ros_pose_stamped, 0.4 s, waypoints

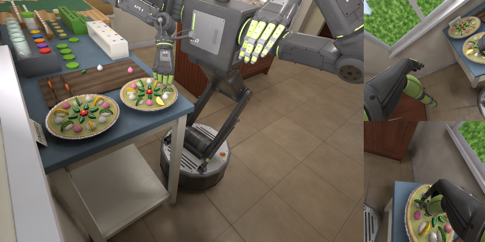R 351 42 918, -1 -1 -100, 69 73 -1, 0, tips 15 37 124, 16 56 125, 7 45 63, -10 42 56, -22 42 51. L 297 308 1145, 0 0 -100, -100 0 0, 96, tips 15 12 123, 21 -106 124, 4 -106 125, -13 -107 122, -28 -104 102. Base. Camera 809 503 1339, -57 -47 -68, -69 72 8
right_pose: {position: {x: 0.3509, y: 0.0417, z: 0.9184}, orientation: {x: -0.370, y: -0.929, z: 0.005, w: 0.005}}
right_gripper: {position: 0.0000}
right_thumb: {thumb_x: 0.0151, thumb_y: 0.0371, thumb_z: 0.1241}
right_index: {index_x: 0.0162, index_y: 0.0558, index_z: 0.1255}
right_middle: {middle_x: 0.0068, middle_y: 0.0455, middle_z: 0.0628}
right_ring: {ring_x: -0.0098, ring_y: 0.0423, ring_z: 0.0562}
right_little: {little_x: -0.0219, little_y: 0.0418, little_z: 0.0507}
left_pose: {position: {x: 0.2971, y: 0.3078, z: 1.1452}, orientation: {x: 0.707, y: -0.707, z: 0.000, w: 0.001}}
left_gripper: {position: 0.0960}
left_thumb: {thumb_x: 0.0151, thumb_y: 0.0120, thumb_z: 0.1231}
left_index: {index_x: 0.0211, index_y: -0.1057, index_z: 0.1242}
left_middle: {middle_x: 0.0040, middle_y: -0.1062, middle_z: 0.1253}
left_ring: {ring_x: -0.0125, ring_y: -0.1069, ring_z: 0.1215}
left_little: {little_x: -0.0281, little_y: -0.1044, little_z: 0.1022}
base: {forward: 0.0000, left: 0.0000, turn_left: 0.000}

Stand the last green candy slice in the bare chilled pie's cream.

right_pose: {position: {x: 0.3509, y: 0.0417, z: 0.9324}, orientation: {x: -0.370, y: -0.929, z: 0.006, w: 0.005}}
right_gripper: {position: 0.0043}
right_thumb: {thumb_x: 0.0150, thumb_y: 0.0329, thumb_z: 0.1241}
right_index: {index_x: 0.0158, index_y: 0.0597, index_z: 0.1253}
right_middle: {middle_x: 0.0068, middle_y: 0.0445, middle_z: 0.0672}
right_ring: {ring_x: -0.0098, ring_y: 0.0399, ring_z: 0.0586}
right_little: {little_x: -0.0214, little_y: 0.0403, little_z: 0.0537}
left_pose: {position: {x: 0.2970, y: 0.3076, z: 1.1456}, orientation: {x: 0.707, y: -0.707, z: 0.000, w: 0.000}}
base: {forward: -0.0007, left: 0.0000, turn_left: 0.000}
